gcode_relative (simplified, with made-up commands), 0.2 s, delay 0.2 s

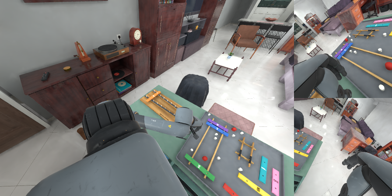R 336 -501 470, 0 0 -100, 100 0 0, 96, tips 17 -13 122, 29 106 123, 6 107 125, -18 107 121. L 456 183 111, -1 -5 -100, -100 4 0, 34, tips 17 -21 123, 26 -72 125, 6 -72 125, -13 -40 66. Base. Head 62 46. Camera 88 71 681, 33 61 -72, 88 -47 0

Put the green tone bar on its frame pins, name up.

T2 G91 G1 X-18.5 Y-41.9 Z-7.4 A1.2 B0.2 C5.8 S34.4
